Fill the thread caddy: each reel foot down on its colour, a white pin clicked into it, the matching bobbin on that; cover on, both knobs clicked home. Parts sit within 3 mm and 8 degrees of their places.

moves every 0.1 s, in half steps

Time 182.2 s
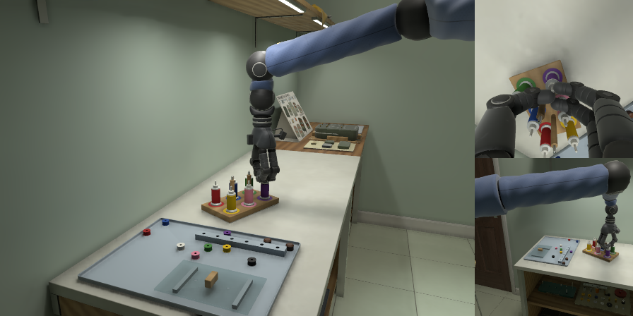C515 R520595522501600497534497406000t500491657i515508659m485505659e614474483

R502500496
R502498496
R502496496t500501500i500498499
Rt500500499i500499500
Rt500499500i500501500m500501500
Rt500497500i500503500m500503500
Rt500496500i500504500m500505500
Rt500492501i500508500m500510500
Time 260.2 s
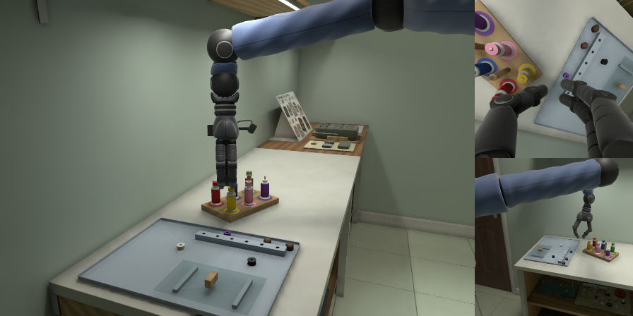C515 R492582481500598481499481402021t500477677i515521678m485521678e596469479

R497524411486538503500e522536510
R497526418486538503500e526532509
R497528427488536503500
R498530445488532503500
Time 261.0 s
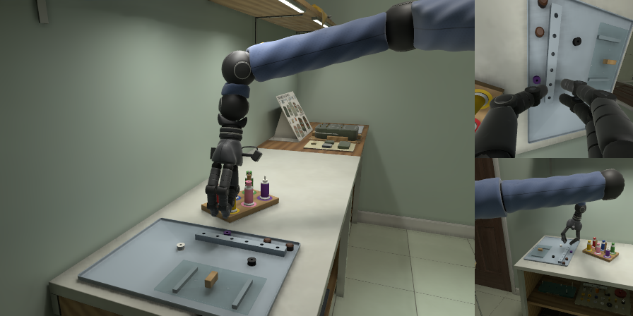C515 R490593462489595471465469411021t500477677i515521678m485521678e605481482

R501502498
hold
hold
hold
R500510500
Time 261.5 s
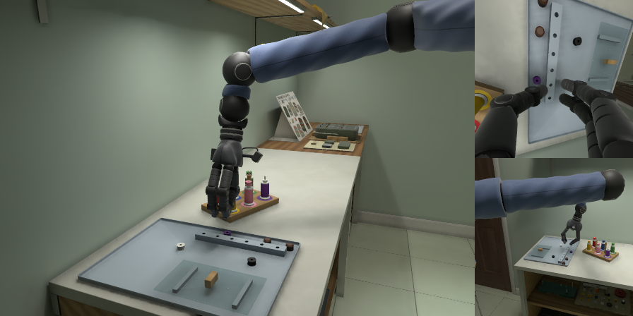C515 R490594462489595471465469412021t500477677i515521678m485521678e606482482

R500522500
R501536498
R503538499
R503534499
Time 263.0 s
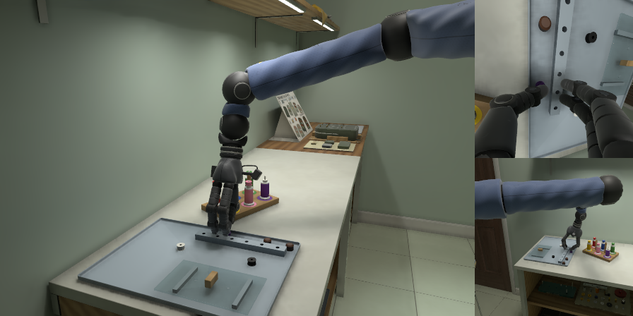C515 R490605462489595471466469411020t500478676i515521678m485521678e603487482

R490500502
R480500506t500497501
R470500509
R464500513t500496501
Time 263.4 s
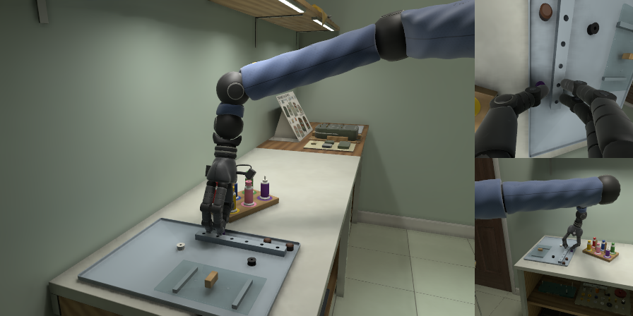C515 R487605464489595471465469412020t500479676i515521678m485521678e600487482

R461500514
R458500516t500495502
R458498516
R459498513t500495502
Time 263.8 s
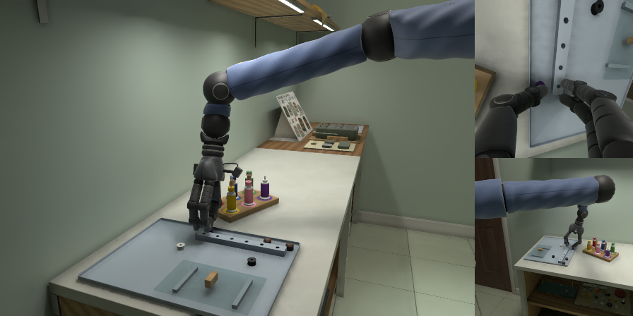C515 R477605468489595471465469412021t500478676i515521678m485521678e591487480

R464500508t500495502
R467500501
R468500493t500495502
R472500490
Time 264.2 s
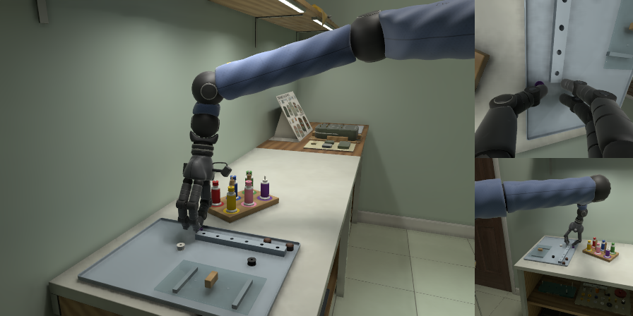C515 R470605468489595471465469412022t500477677i515521678m485521678e584488477

R479500489
R488500493
hold
hold
R500500496
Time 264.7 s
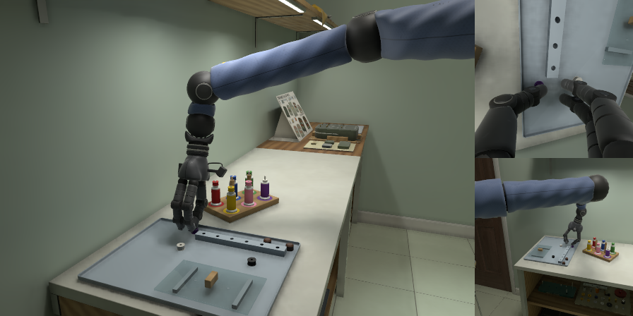C515 R468605468489595471465469411023t500476677i515521678m485521678e581488477

hold
Rt500497501
hold
R502492496
R502482496500502500500
R502478496503510499500t500499500
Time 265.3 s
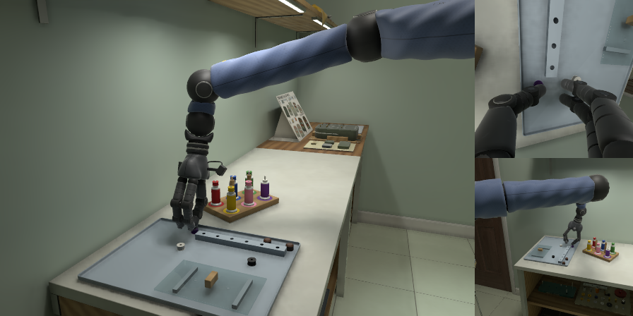C515 R468603468488595471464469412025t500474678i515521678m485521678e581487477

R501480498505520498500t500502499
R503482499509528495500t500503499
R504484500511532494500
R504484502511534494500
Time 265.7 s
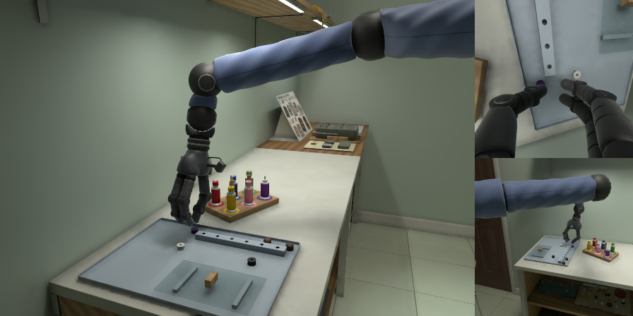C515 R468601468487597480446476419022t500476677i515521678m485521678e584486478

R504486502510534493500e499494502
R504484502510536493500
R504484502510534493500
R504486502508534491500
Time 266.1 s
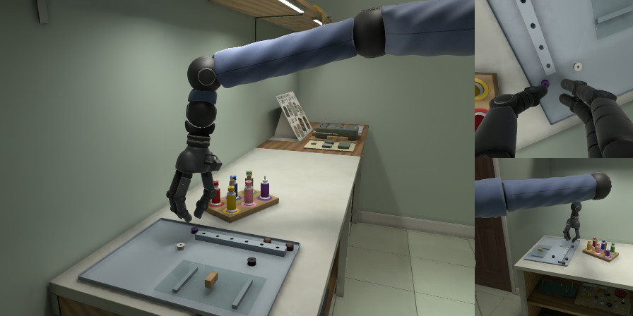C515 R469598470488599490426484434022t500477677i515521678m485521678e585485478

R503486503508534491500
R503488503507534490500
R503488503507534490500e470492489
R504488502507534490500e466484487
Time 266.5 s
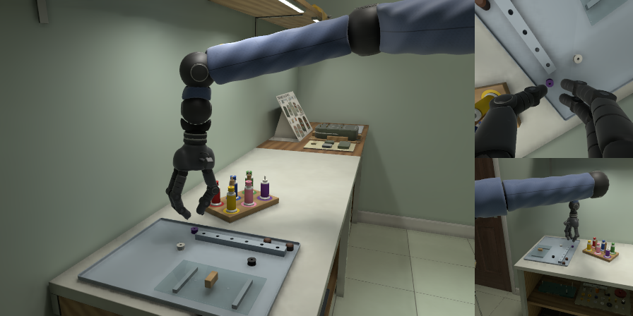C515 R469596471493600496412492454022t500477677i515521678m485521678e581484476

R502488501507534490500e463472484
R504492502506536487500e454470480
R503496503504534486500e452476479
R500498500503522493500
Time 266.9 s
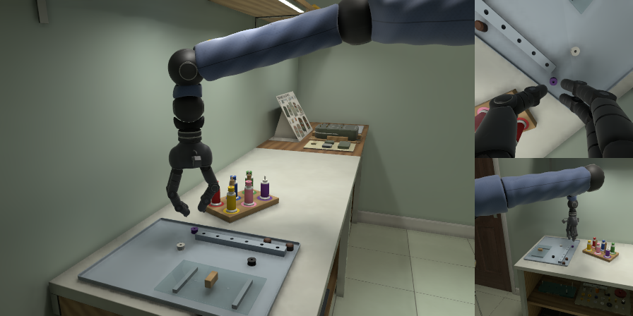C515 R470595472501600500403501477022t500477677i515521678m485521678e573477473

R503512499
R503512499
R501504498500500500500
hold
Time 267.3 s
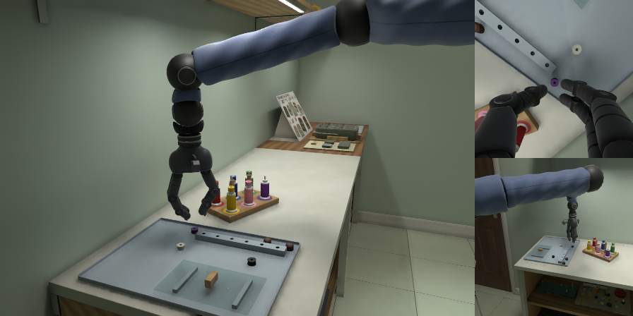C515 R470598472502600500402502478022t500477677i515521678m485521678e572478473

hold
hold
hold
R503510499e491506496
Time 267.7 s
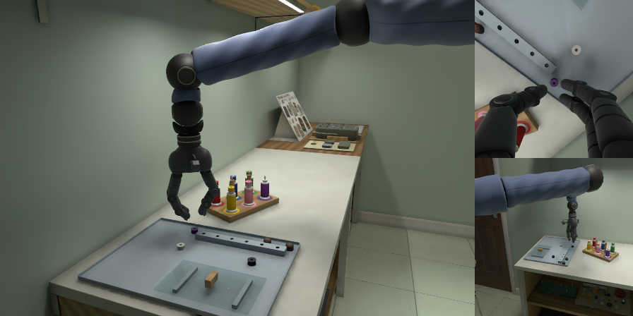C515 R470598472501600500402502478022t500477677i515521678m485521678e572478473

R502524501e489510495
R502536501
R503540499
R503538497
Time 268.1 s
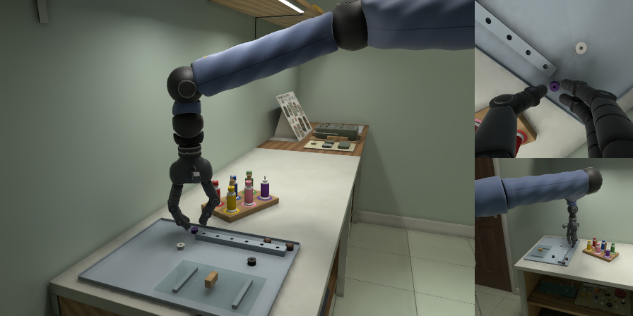C515 R470606472502600500402502478022t500477677i515521678m485521678e570481472

R501526498
R501514498
R502508496
hold
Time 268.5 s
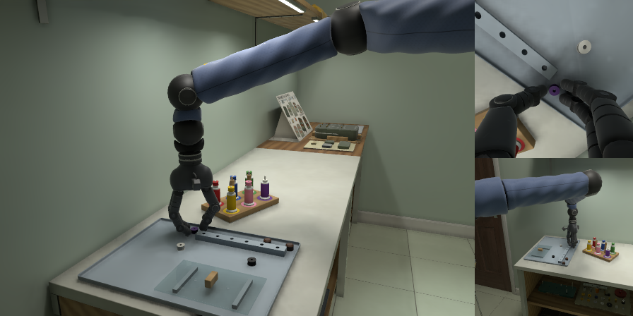C515 R470610472502600500402502478022t500477677i515521678m485521678e570483472

hold
hold
Rt500506499i500496500m500496500
R501498498
Rt500505500m500496500
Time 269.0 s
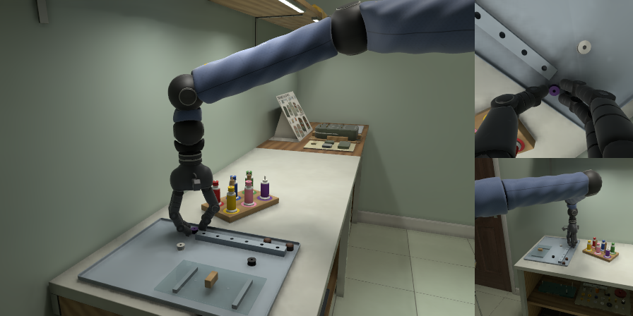C515 R470610472501600500402501478018t500479677i515520678m485520678e570483472

Rt500504500i500496500m500496500
Rt500504500i500496500m500496500
Rt500505500m500496500
Rt500501500i500501500m500501500
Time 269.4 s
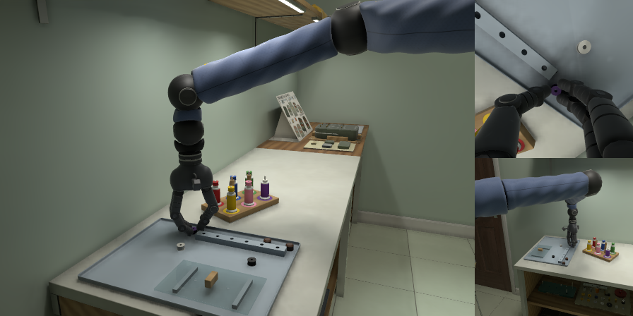C515 R470610472501600500402501478009t500484677i515516678m485516678e570483472

Rt500502498i500499499m500499499
Rt500505497i500496498m500496498
Rt500505498
Ri500496499
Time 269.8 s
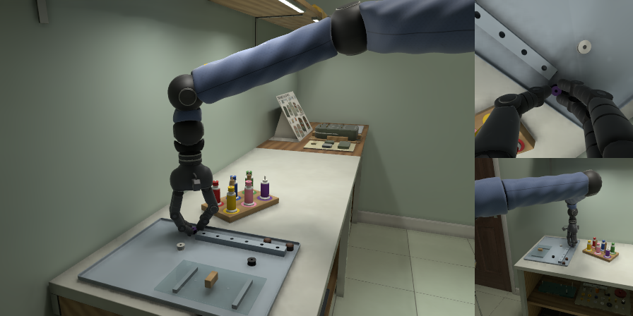C515 R470610472501600500402502478008t500485676i515516677m485515677e570483472

hold
hold
R501486498
R503472499
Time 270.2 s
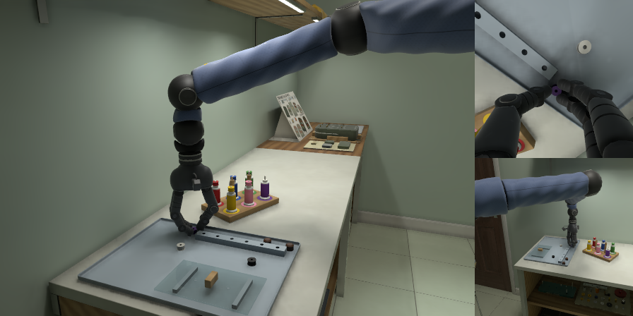C515 R470610472502600500402502478008t500485676i515515677m485515677e570483472

R504456500500498500500
R509444504500494500500
R521432516500488500500e519470506
R536426533500482500500e535462511
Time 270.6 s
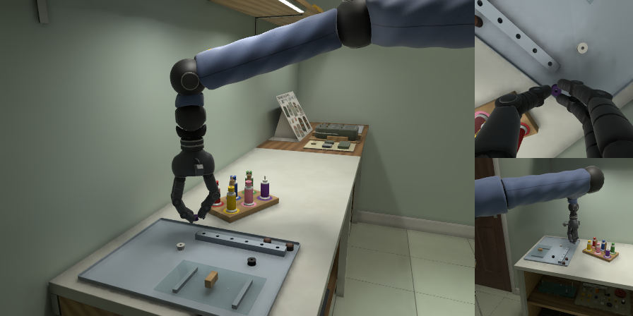C515 R471601473501600500403501475008t500485676i515515677m485515677e574478473

R554430550501478498500e550466515
R567438562501474498500e562474518
R574448570498474499500e568480519
R575456572498476499500
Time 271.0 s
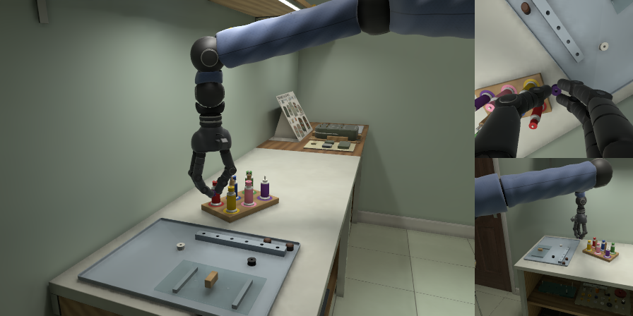C515 R485586487501600500410501457008t500485676i515515677m485515677e588471477

R579462574501476498500
R579470574501474498500
R579476574501474498500e561496511
R582480577501474498500e561496509
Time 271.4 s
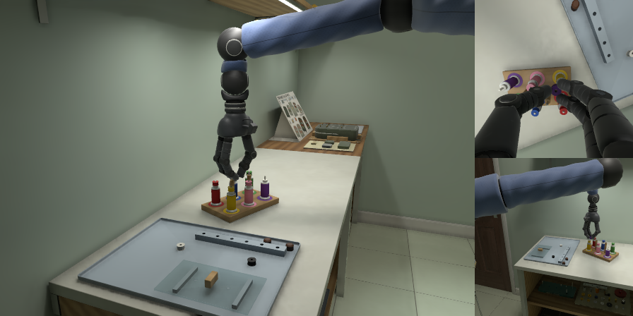C515 R499581501501600500418501443008t500485676i515515677m485515677e604469481

R581484575503474499500e555504509
R578490571501474498500e551508507
R567498562501476498500e540506504
R554502552501478498500
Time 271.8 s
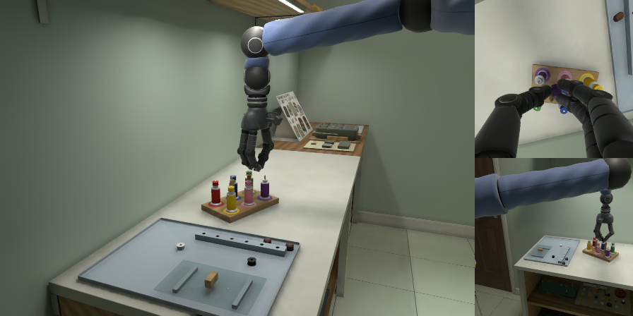C515 R517579518501600500431501427008t500485676i515515677m485515677e616470482

R539508535503482499500
R525512522502484501500
R514514508
R506514501
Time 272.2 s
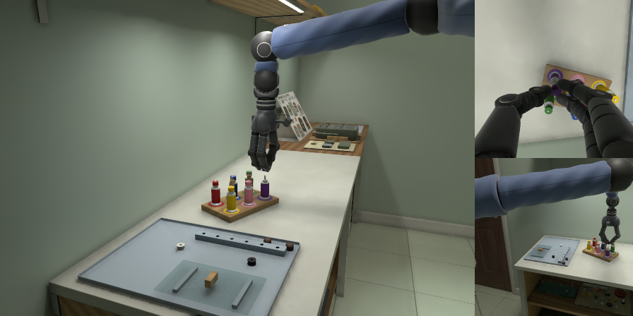C515 R523582524500600501440501420008t500485676i515515677m485515677e621471483

R502508496
R501502498
R501498498
hold
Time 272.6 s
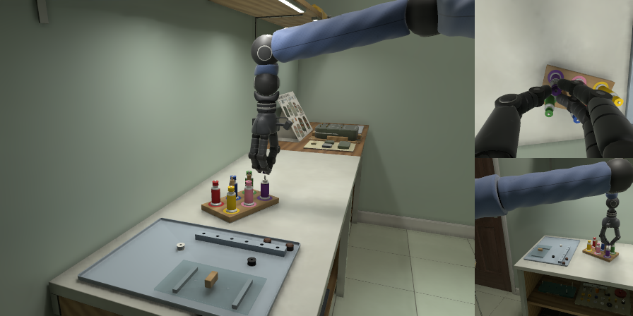C515 R523584524501600501440501420008t500485676i515515677m485515677e621472483

hold
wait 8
R499498497
R499502497
R499506497
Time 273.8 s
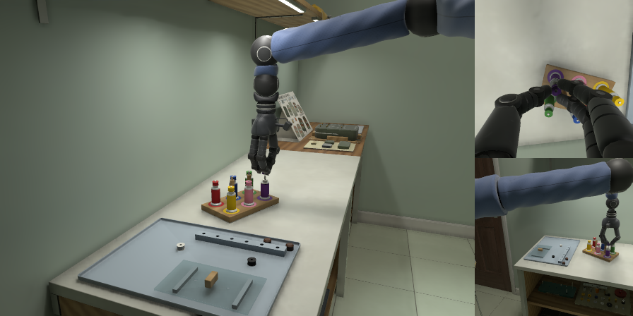C515 R523585524500600501440501420008t500485676i515515677m485515677e620472483

R501508498
R502508496
R502508496
R502508496
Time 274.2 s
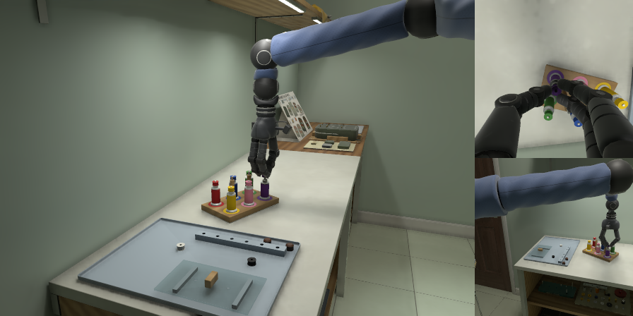C515 R523587524501600501440501420008t500485676i515515677m485515677e620473483

R502508496
R502508496
R501508498
hold
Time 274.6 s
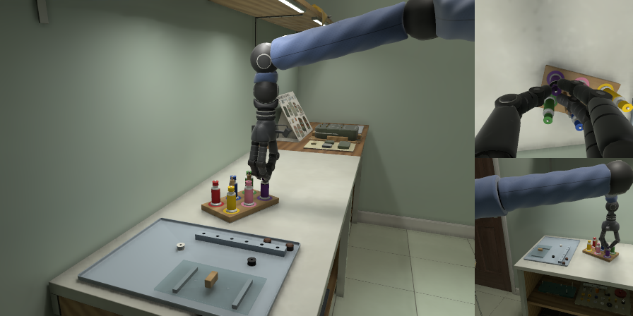C515 R523590524501600501440501420008t500485676i515515677m485515677e619474483

R502498496
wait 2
Rt500503499i500497499m500498500
Rt500501500i500499500m500499500
Rt500499500i500501500m500501500
Rt500498500i500502500m500502500
Rt500497500i500504500m500504500
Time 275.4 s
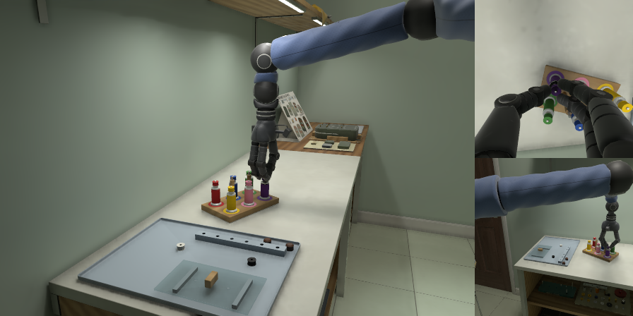C515 R523590524500600501440501420010t500484676i515516677m485516678e619474483

Rt500497500
Ri500502500
Rt500497500
hold
Ri500501500
hold
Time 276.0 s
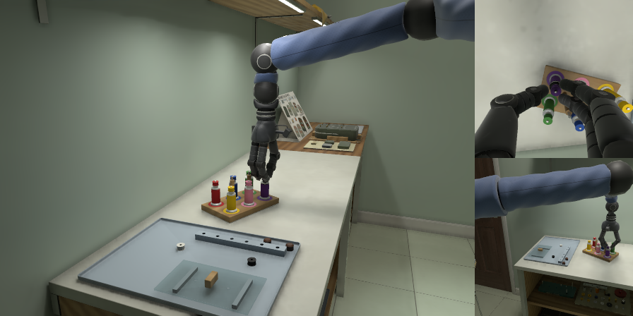C515 R523590524500600501440501420018t500479676i515519678m485519678e619474483

hold
R501484498
R502470496500498500500
R501464494500494500500
R499466488501488498500
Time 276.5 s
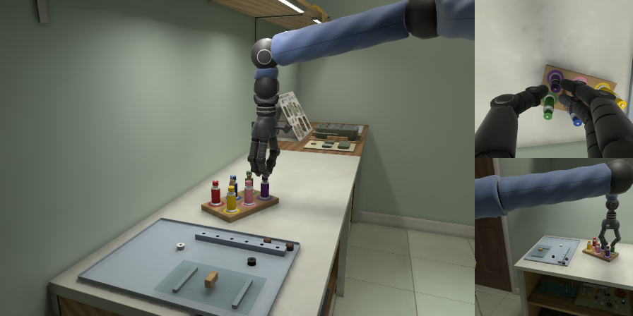C515 R523586524500600501441501419018t500479676i515520678m485519678e620473483

R492472473501478498500e490488498
R485480454500470500500t500497500i500503500m500504500e490486498
R481484435500464500500e490488498
R477488422500462500500e492494499
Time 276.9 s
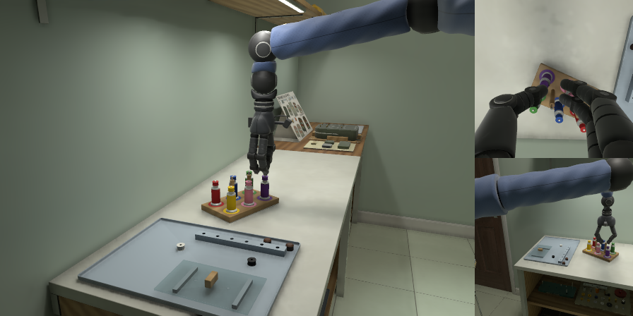C515 R520582516500600502458502409022t500477676i515522678m485522678e620470483

R475492413498462499500e487498499
R474492410498462499500e481494498
R470494404498462499500e479492497
R468494403497462501500e473492497
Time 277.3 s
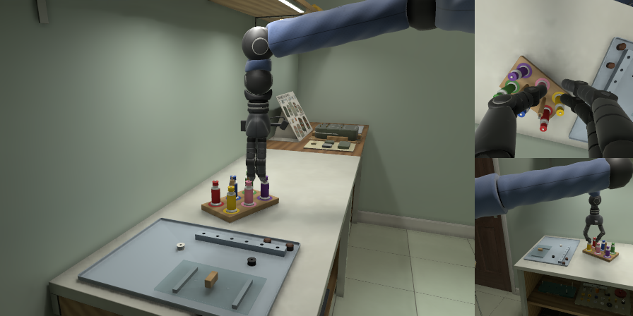C515 R514581497500600502485502401025t500476676i515523678m485523678e618468482

R469498401497462501500e471490496
R469498397498462499500
R469498397498462499500
R469500397497462501500
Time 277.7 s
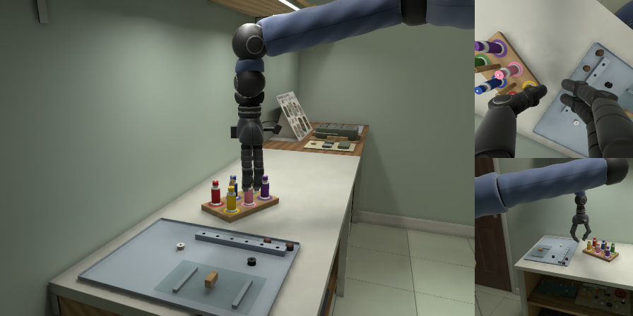C515 R507581477500600502513502401025t500476676i515523678m485523678e611466481

R469502397497462501500e458490492
R468502399498462499500
R469502397498462499500
R467502396497462501500
